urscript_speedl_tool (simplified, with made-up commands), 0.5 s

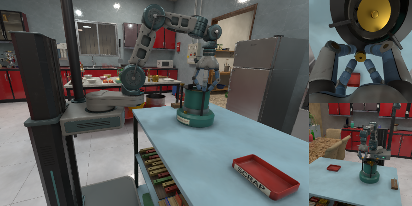R 271 139 765, 0 100 0, 93 0 -37, 35, tips 0 -26 157, 27 0 158, 0 27 157, -26 0 157. Base. Camera 374, 1 29 96, 100 -2 0

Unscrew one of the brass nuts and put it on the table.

speedl(in_tool([-0.001, 0.001, 0.000, 0.01, 0.00, 2.07]), a=5)
rq_move(200)
set_thumb([0.000, 0.000, 0.000])
set_index([0.000, 0.000, 0.000])
set_middle([0.000, 0.000, 0.000])
set_ring([0.000, 0.000, 0.000])
set_base([0.000, 0.000, 0.000])
